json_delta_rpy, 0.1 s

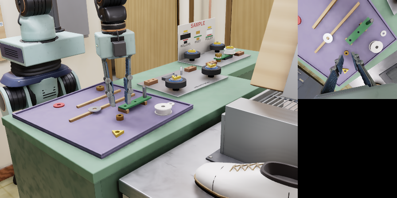R 612 -85 76, 1 1 -100, 43 90 1, 32. Base. Camera 1318 -659 417, -67 65 -36, 71 71 -4

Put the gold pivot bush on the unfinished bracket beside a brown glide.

{"arm": {"position": {"x": 0.1, "y": -0.4, "z": -3.1}, "rotation": {"roll": 0.1, "pitch": 0.1, "yaw": 0.1}}}
